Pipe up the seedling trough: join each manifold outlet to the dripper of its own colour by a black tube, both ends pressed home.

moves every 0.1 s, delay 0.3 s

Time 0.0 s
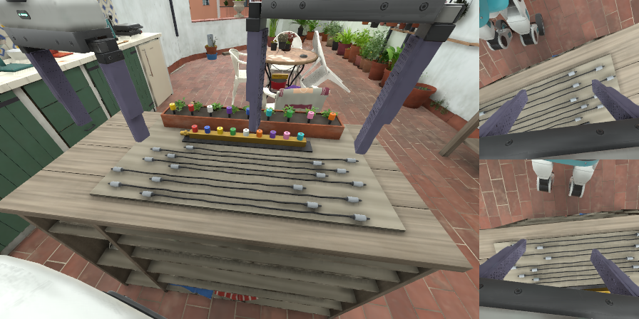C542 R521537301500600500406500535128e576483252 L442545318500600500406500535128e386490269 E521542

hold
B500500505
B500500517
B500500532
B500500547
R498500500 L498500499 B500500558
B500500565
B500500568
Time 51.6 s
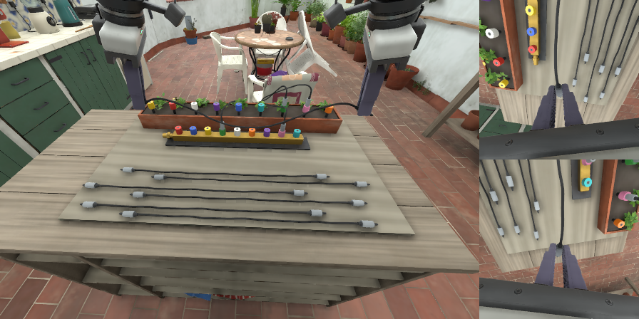C546 R570554344525596510529482594014e599498278 L439554350476596512521517404013e410497283 E500546

R493494526510509513500 L513494529508491486500
R491498525509509513500 L517498529508492485500
R489500525509508514500 L525500528508492485500
R487500525510508514500 L535500527508492486500
R486500524510509513500 L544500526508492486500
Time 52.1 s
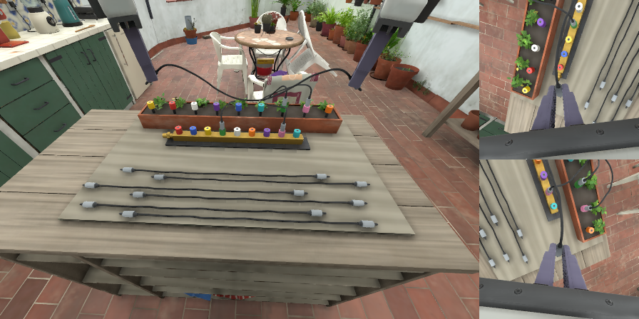C546 R566546357503597525550477584014e601499278 L445546365500597524542522412013e411498284 E500546

R486499522509509513500 L550500523508492486500
R485499518509508513500 L553500519508492486500e512502505
R486500514509508513500 L555500514508492486500
R487500510509508514500 L556500509509492486500
R487503506509508514500 L556502505508492486500
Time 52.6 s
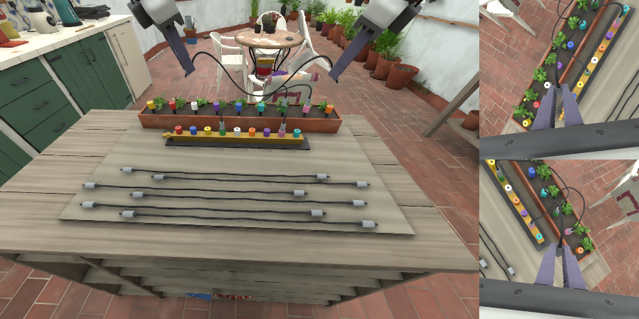C546 R558546370484589542568479570014e604503278 L467546379520590539561520423013e417503289 E500546

R486508503509508513500e517508487 L554505502508493485500
R486514500509508513500 L552509503508493485500
R487520498509509513500 L548515508508492485500
R490529496509508513500 L543521514507492486500e520505506
R492536494508507512500 L535526519507493487500
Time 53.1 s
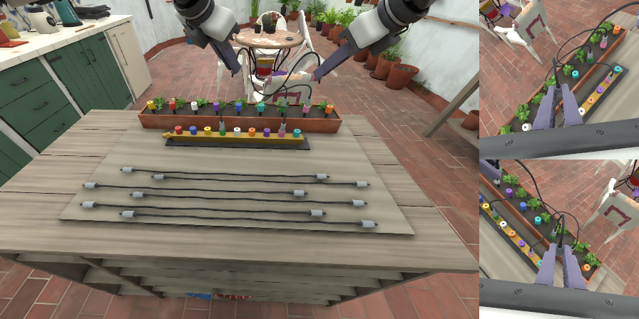C546 R551548374471575560583488555014e612508274 L498547384535575556576512436013e422503291 E500546

R493540493506505510500 L525528519506494490500
R494540494504503506500 L515529516503496494500
R497537496501502503500 L507526512
R499531499 L502522507501500499500
R501523500500500500500e500509503 L500516502
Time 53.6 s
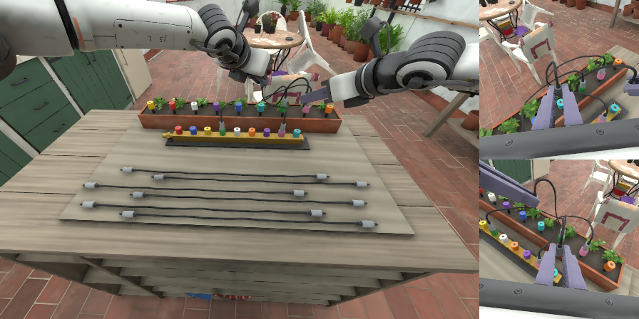C546 R546566371466559573590499543014e621518268 L517560392543559569585501447013e433508295 E500546

R501514500e499503502 L500510500
R501507500 L500505500
R500503500
R500501500 L499500500
hold
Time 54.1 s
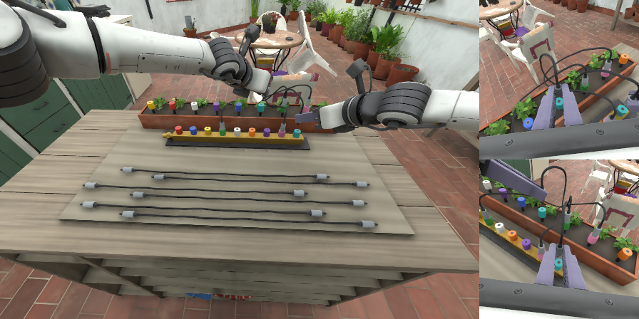C546 R545579371465557574591500542014e622525270 L519570394543557570585500447013e436513297 E500546

L500500500
R502502501 L499502501
R504506501 L497507503500499500500
R505509501 L496509504
R503509500 L498509502
R501509500 L499509501
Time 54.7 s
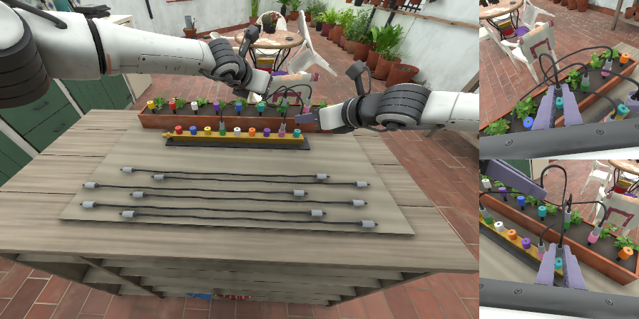C546 R545580371465558574591500542014e622525270 L518570395543557570585500448013e436514297 E500546

R500510500 L500510500499500501500
R500512500499501499500 L500513500
R501516499498501499500 L499517499498499501500
R503524498496498498500 L498525499496502503500
R505528497494493498500e497495503 L497529498495508504500
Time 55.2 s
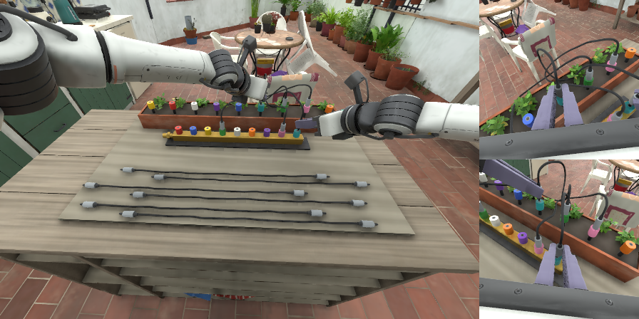C546 R547585371465558574591500542014e622528270 L517575396542558570586500448013e437516298 E500546

R505531497493489498500e495487504 L497532498494512504500
R505531496492489497500e493484505 L497529498494512504500
R505527497492490496500e494490505 L497528497494511505500
R505527497493492496500 L497528497494509505500
R505526497494499496500 L497528498494502505500
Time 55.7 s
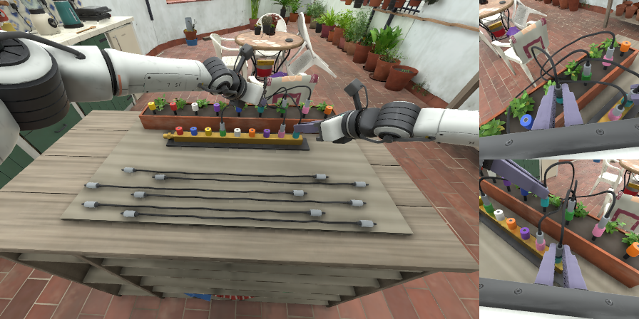C546 R547589372457557570586500552014e622527272 L518579397550557565580500440013e434524301 E500546

R506526497494507496500e495496505 L497528498495494505500
R505526497493511497500e498505504 L497528498495490505500
R505526497493513497500e501517503 L497528498494488505500
R505525498494515498500e500521505 L497527498494486505500
R504520499495511499500 L497522499496488504500
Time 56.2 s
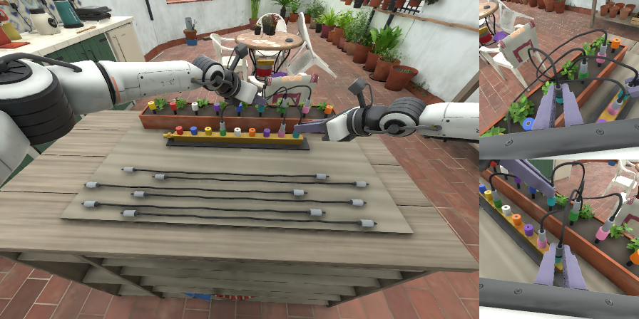C546 R547589372453557567582499558014e621523272 L518578397554557562575500434014e432528301 E500546

R503511499496505499500 L498513499497494502500e504497499
R501504500498502500500 L498505500498498501500
R500497500500500500500 L499498500500500500500
R500494501 L500495500
hold
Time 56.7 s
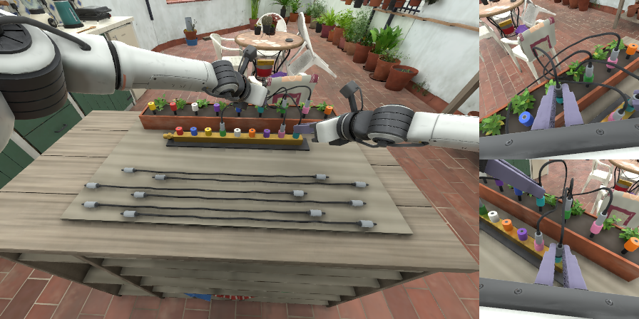C546 R547589372465557575591500542014e622531272 L518579397542557570585500448014e438518300 E500546

hold
R500494500502500501512 L499494500501500500512
hold
hold
hold
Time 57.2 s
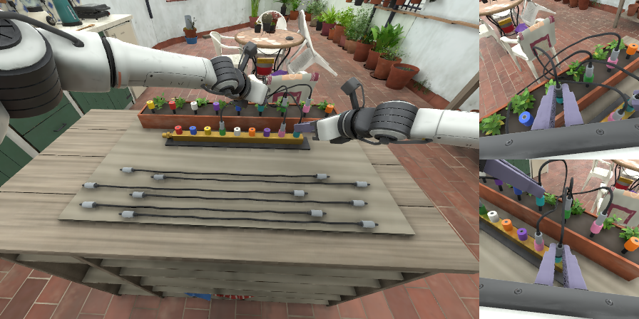C546 R546588371466558574591500542014e622529270 L517578395542558570586500448014e437517298 E500546

L499499499
hold
R501501499 L500503499
R502496494 L497497494
R505492488500500499500 L492491488
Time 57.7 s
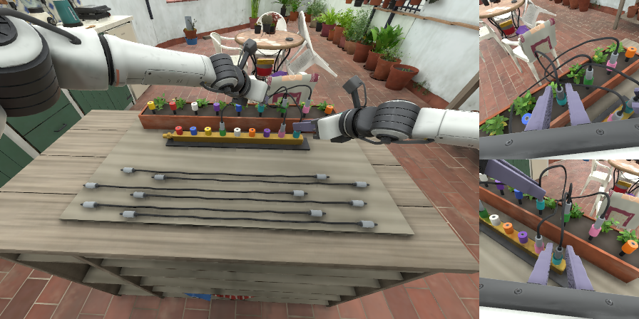C546 R546586371465556575591500542026e622530270 L517576396542557571586500448026e437517298 E500546

R508487482499500498500 L487484480
R510484477498499497500e510488480 L483480472498502502500
R509486478496496494500 L478478468496504507500
R506491481494494491500 L474479467494506511500
R504496483491493489500 L470483468493507513500
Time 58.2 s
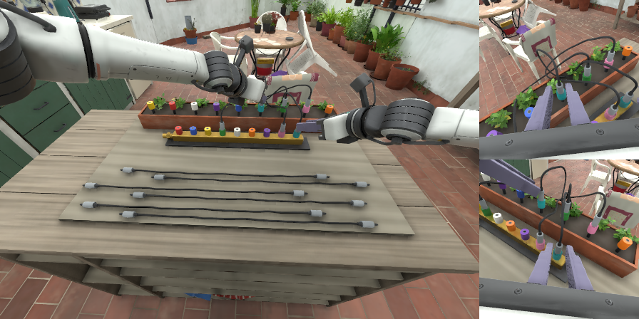C546 R549583366466557575591499542026e625529265 L514573391542557571586501448026e431512296 E500546

R502499483490492487500 L466488468492508514500
R501500480491491486500 L463493469491509515500
R502500477491491486500 L461497472491509515500e478492487
R502500476490492487500 L460500474491509515500
R502501477490492487500 L460501474491509515500
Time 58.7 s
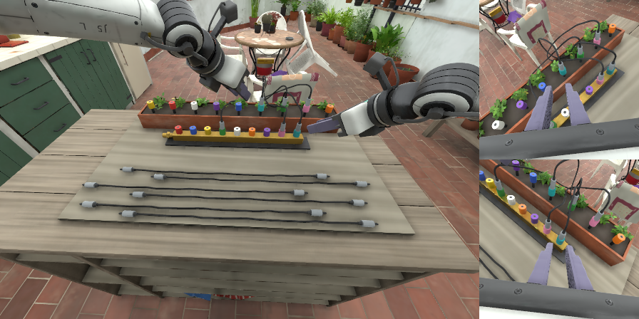C546 R552578355470571563584489553026e626520261 L499561373537571560579511439026e416499287 E500546

R502501477491492486500 L460501475491508515500
R502500477491491486500 L460501475491508515500
R502501478490492487500 L460502475491509515500
R503502482490492487500e485484511 L460504475491509515500
R503504486491492486500 L460509475491508515500
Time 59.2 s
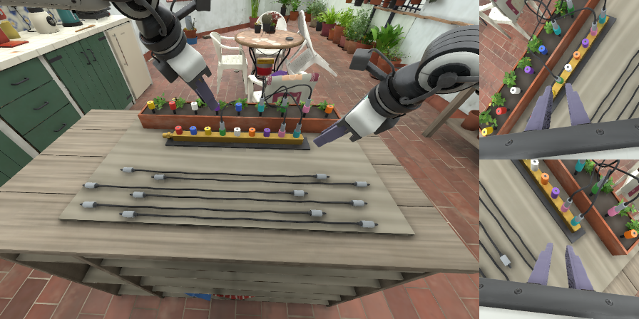C546 R553578342482587545570479568026e623513263 L477561359523587543563520425026e405497280 E500546

R503506490491492486500 L460513476491508515500e493497492
R503509494490492487500 L460517477491508515500e494498494
R503511498490492487500 L460520480492508515500e493501496
R503511500491491486500 L461523485492508515500e495504500
R503511500491491486500 L461524489492508515500e498505503
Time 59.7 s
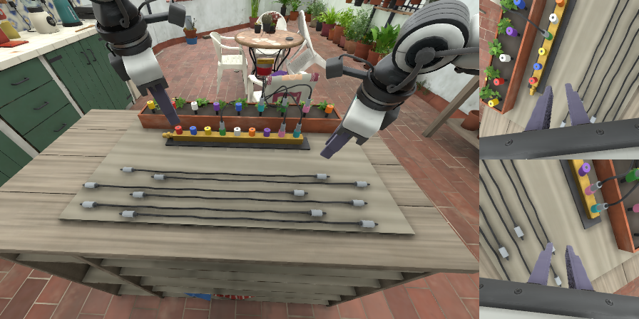C546 R555580333500596528552476582026e614506270 L455564345503596527544523413026e399496275 E500546

R504511500491492487500 L461524494492508515500e499509506
R504512500491492487500 L461524497492508515500e498516509
R503512500492492487500 L463524500492508514500e500517511
R503512500492492486500 L466523502492508514500e502517513
R503511500491491486500 L473523501492508515500e506517515
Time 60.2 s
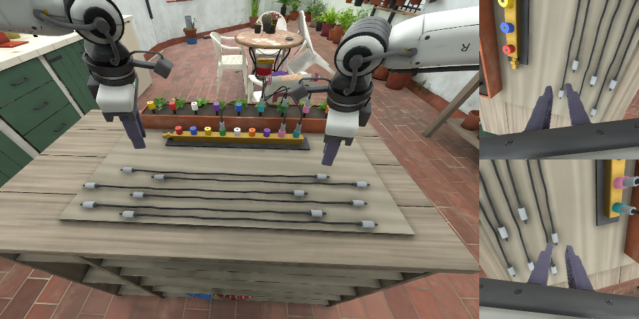C546 R556585333520597513534481592026e601503281 L435576337481597515526519405026e396499275 E500546

R502511500491491487500 L480522501493508515500e512514516
R501509500492492488500 L487517501493508514500
R501506499493493489500 L493512500494507512500
R501504499494495491500 L497508500496505508500
R500502500496497494500 L499505499498502505500
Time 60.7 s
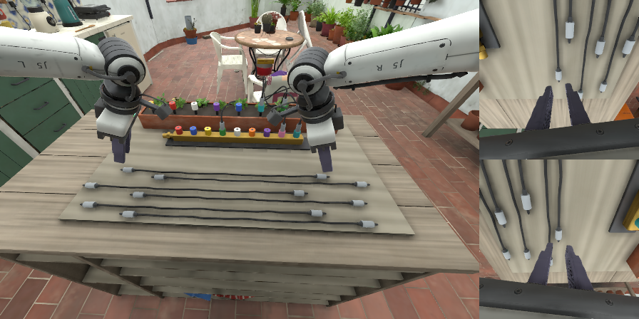C546 R558592332545589501513492599026e585506291 L417590337454589504505507400026e399508282 E500546

L500502500499501502500
hold
hold
R500501501
R500503501 L501504501
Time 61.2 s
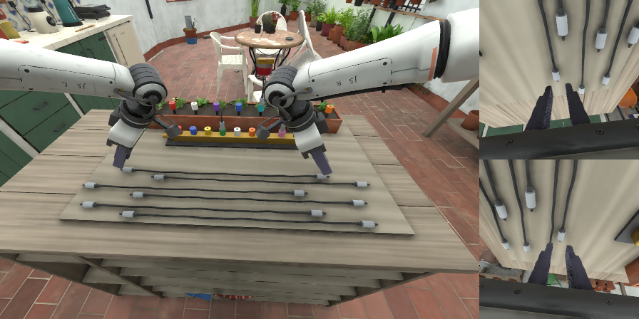C546 R558594332558582497504501600026e576508295 L414594337442582502497500400026e405510287 E500546

R500506502500499500500 L501508502500501500500
R500509503 L501514502e498510503
R500512503 L501518502501501500500e495517504
R499513502501500501500 L500518501
R499512501 L500515500
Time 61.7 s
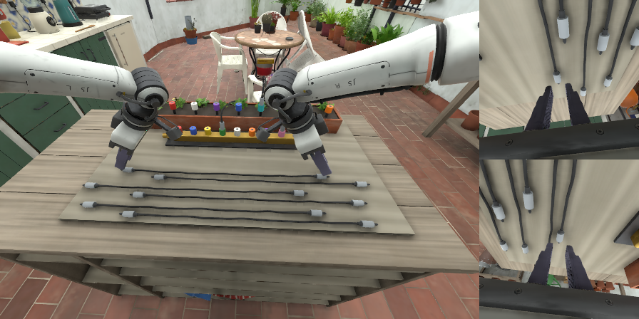C546 R558596333558582498503500600026e575509295 L415596338442582502496500400026e405511288 E500546

R500508500 L500509500
R500505501 L500506500
R500502503
R500502503
R500505503
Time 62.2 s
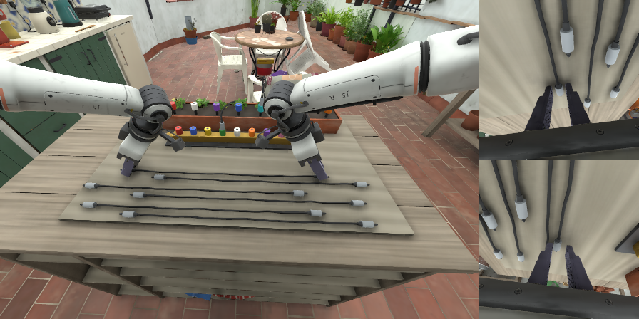C546 R558602334557582499504499600026e575512296 L415604338442582503495500400026e404517290 E500546

R500508502
R500507501
R500504500
hold
R501502500500500500474 L500501500500500499475
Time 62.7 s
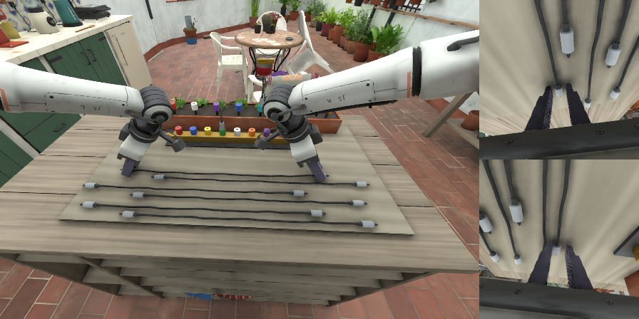C546 R558604335557582498503499600026e574514297 L415604338442582503495500400026e404517290 E500546

hold
hold
hold
hold
hold
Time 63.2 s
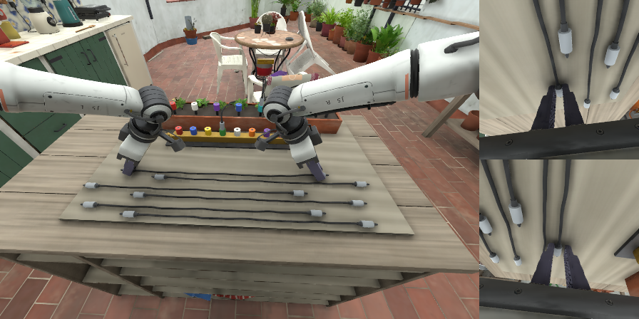C546 R558605335557582498503500600014e574515298 L415605338443582503495501400014e404517290 E500546

R500501501 L500500501
R500494501 L501494501
R499485501 L502484501
R497470499501501502500 L503469500501499499500
R494457499502502504500 L505457499502498496500
R494450500505504507500 L506451499504495492500
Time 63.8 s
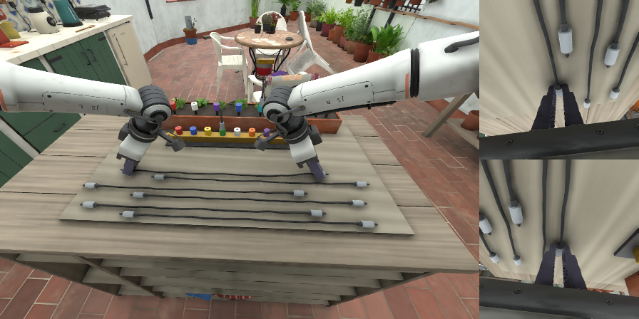C546 R558604335557582499503499600014e574514297 L415604338443582503495500400014e404517289 E500546

R494449500507507510500e517472481 L506450500505493489500
R495449501508508512500 L505449502506492488500
R496449504508508513500 L505449504507492487500
R496450508508509513500 L505450509507492486500e492484484
R496453513508509513500 L505453515507492486500
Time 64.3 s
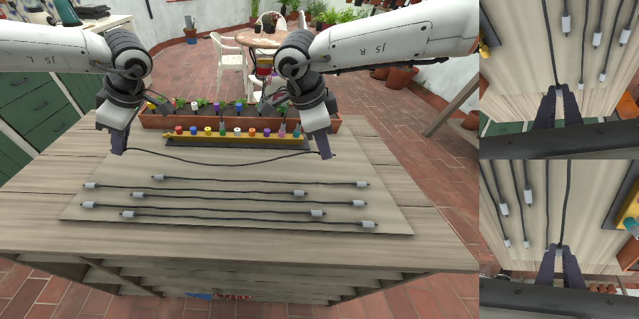C546 R556581335548588502510493599014e581502290 L418581338452588505502507400014e398507282 E500546

R495460518509508513500 L507460522508492486500
R493467523509508513500 L509468527508492486500
R493475527509509513500 L510475532508492486500
R493483528509509513500 L510483534508491486500
R492491528510508514500 L511491534508491486500
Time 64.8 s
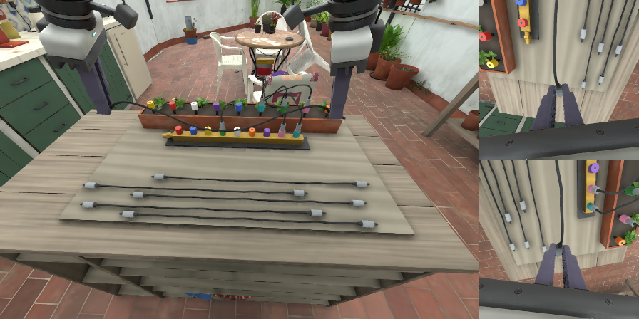C546 R553555340525596511529482594014e590493281 L421554345476596512521518404014e395500275 E500546

R491496528510508514500e508504499 L513497534508492486500
R489499529510509514500 L518499533508492486500
R486499529509509513500 L523500533508492485500
R484500528509508513500 L529500532508492485500
R481500527510508514500 L534500531508492486500
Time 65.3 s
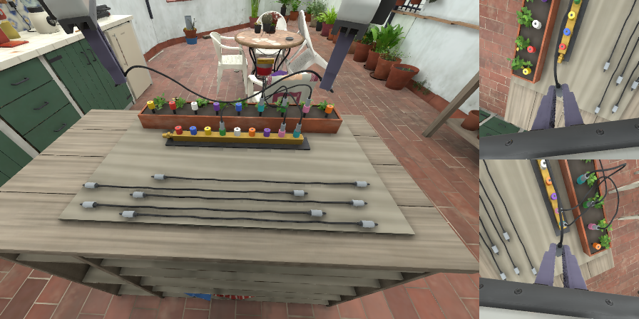C546 R549546354504597523547477585014e592495280 L426546361497597523540522411014e400502280 E500546

R481499524510508514500 L537500527509491486500
R480500520510508514500 L540500521509492485500
R479500514510509514500 L539500514508492485500e495504499
R479501509509509513500 L538500509508492485500
R480505505509508513500 L538503505508492486500
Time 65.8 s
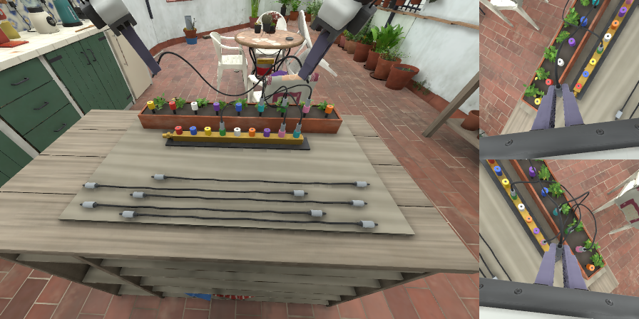C546 R539546370484589542568479570014e594499282 L443546380520589540561520423014e404506285 E500546

R480511502509508514500 L537508504508492486500
R482519499509509514500e512503493 L534514508508492485500
R484526496509509514500e509503495 L531519512507492485500
R487533494508507512500 L525523518507492486500
R489539493507506511500 L521527520506494489500
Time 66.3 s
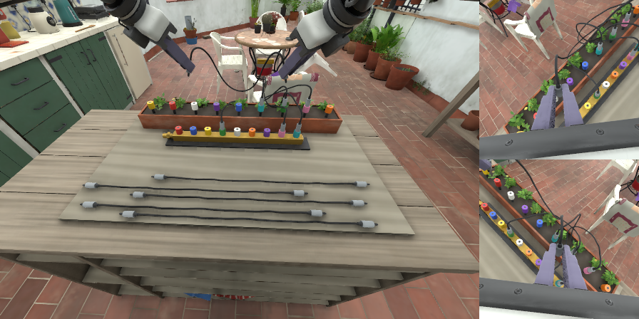C546 R528548375471574561583488554014e600502281 L465547385535574557577513437014e401509285 E500546

R492541495504504508500 L514529517504496493500
R495538497502502504500 L508527513502498496500
R499531499 L502522508
R500525499e500515506 L500518503e503505503
R500517500e499508504 L500512501
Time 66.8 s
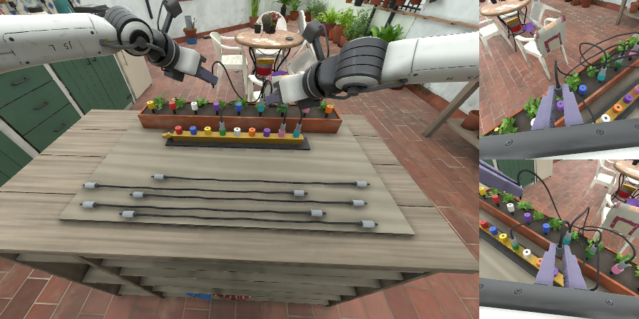C546 R521567372465558574590500543014e604509281 L478561394542559569585501448014e403517289 E500546

R500510500 L500506500
R501505500 L500503500
hold
hold
hold
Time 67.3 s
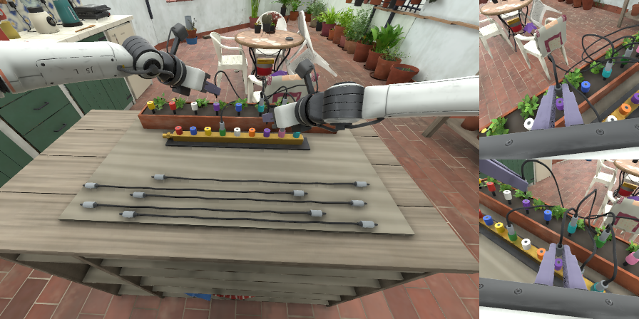C546 R520580372465557574591500542014e605518285 L478570396542558570586500448014e404520290 E500546

R502504501 L497505501
R504509502 L495509502
R503511501 L496510502
R501509500 L499509501
R500509500 L500510500
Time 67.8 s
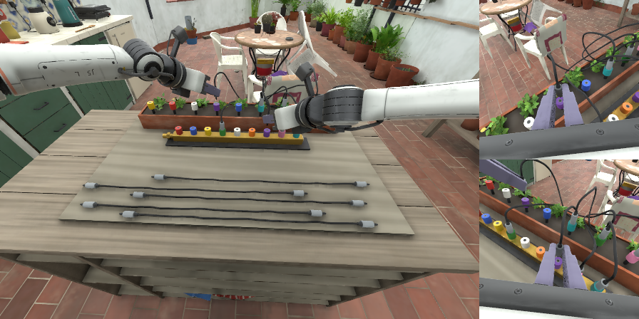C546 R521581372465557574591500542014e605518285 L478571397542558570586500448014e404521291 E500546

R500510500499500500500 L500511500
R500514499498500499500e496501503 L499516499498500501500
R502520498497500499500 L498523498496500502500
R503526499495495498500 L497530498495505503500
R504529498494489498500 L496533498494512504500
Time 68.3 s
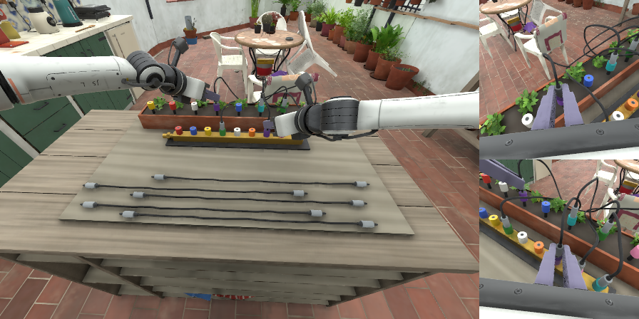C546 R521586372465557574591500542014e606522286 L477576397543557570585500448014e404524291 E500546

R505530498494486497500 L497534498493516503500
R505530498494487497500e496490500 L497534498493515504500
R504529498493499496500e498506503 L497533498493503505500
R504529498493512496500e497520507 L497533498493490506500
R504528498493516497500 L496532498493484506500
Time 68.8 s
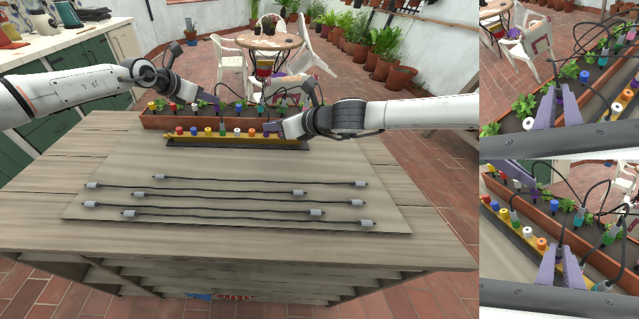C546 R521588373452556568582500558014e607522286 L477577399555556562575499434014e403533293 E500546

R503526498493514498500 L495530499493485505500
R502519499494508498500 L496521499494492503500e509483501
R501511500496503499500 L497512499496497502500
R501503500498500499500 L498504500498499501500
R500498501499500499500 L499497500500500500500
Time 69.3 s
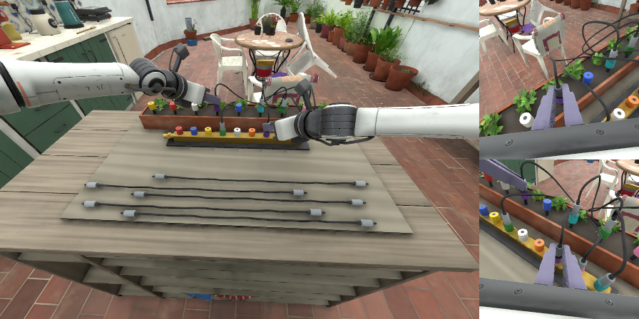C546 R521588373465556575591500542014e607528287 L477578398543556570585501447014e405525293 E500546

R500496501 L499496500
R500496501501500500500
L500495500
hold
R500497500501500500500 L499497500
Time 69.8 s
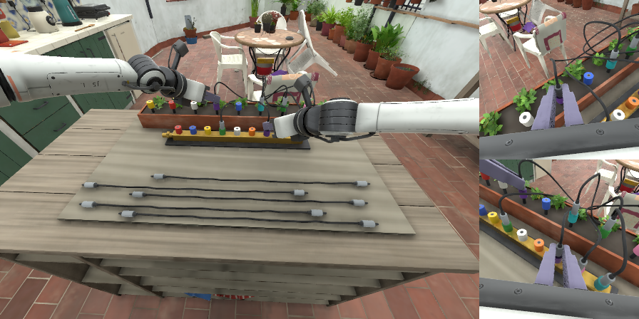C546 R521587372466558574591500542014e606526285 L477577397543557570585500448014e405521291 E500546

R501504500499500500500 L498505499499499501500
R502513499497500499500e496499503 L497515499497500502500
R503520498497495498500 L496523498495506503500
R504526498495489498500 L496530497494512503500
R505528498494486498500 L497531497494516503500
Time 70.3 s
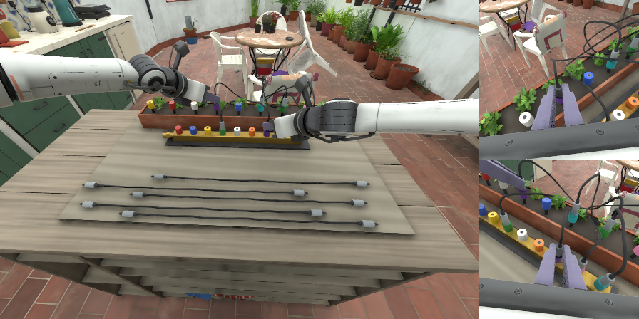C546 R521588372465558574591501542014e606527286 L477578397542557570586500448014e405522292 E500546

R505528498494487497500 L497530497494515504500
R504527498494499496500e499506502 L497530497494503504500
R504527498494512496500e498523506 L497531498494490505500
R504526498494516497500e494519508 L496531498494484505500
R503524498494514498500 L495529498494485504500
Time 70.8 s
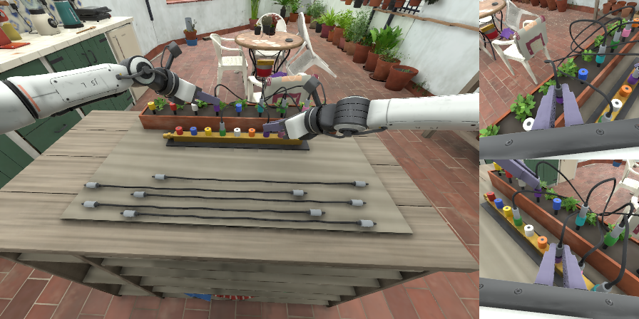C546 R521589373450557565580501560014e608523285 L477578398556557560573499432014e403534293 E500546

R502517499495509498500 L496520499495491503500
R501509500497503499500 L497511499496496502500
R501502500498501500500 L498503500498499501500
R500496501499500500500 L499496500500500500500
R500494501500500500500 L499495501e501493499
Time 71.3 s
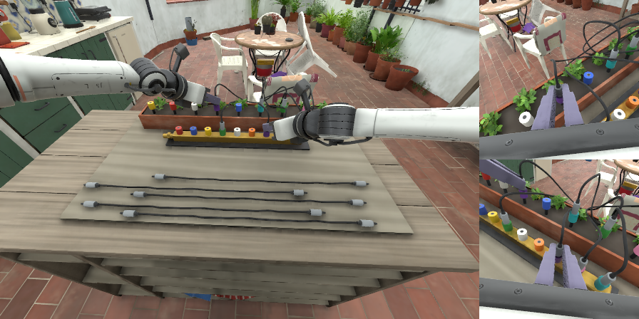C546 R521588373465557575591500542014e607530286 L477578398543556570585500448014e406521292 E500546

L499494501e502494500
Le500497499
hold
R500494501501500500512 L499494500502499499512
hold
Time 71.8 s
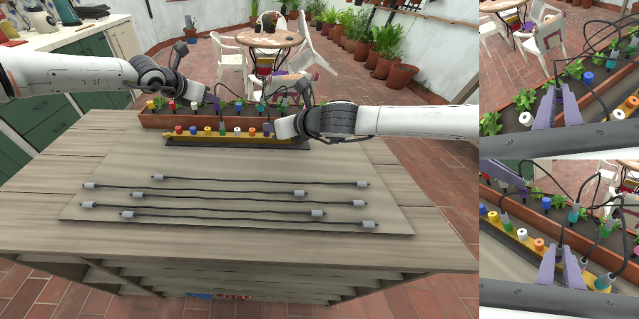C546 R521588372465558574591500542014e607529285 L477578397543558570585500448014e406519291 E500546

L499494500501500500500
R500495500
L499501499
hold
R500501499 L500503499
